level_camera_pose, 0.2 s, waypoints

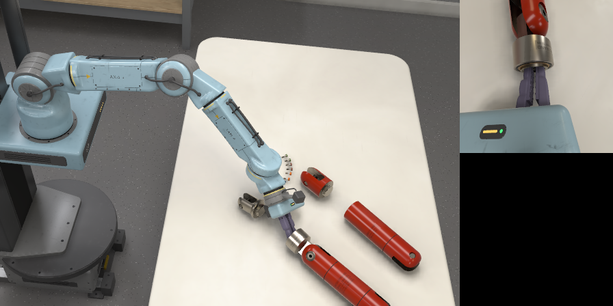R 239 1281 886, 40 55 -73, -69 -34 -64, 5. Base. Camera 1317, 5 74 67, 100 -6 0
R560820472540555427431466436005 B500500500

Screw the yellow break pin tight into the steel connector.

R560820471535551421436452441007
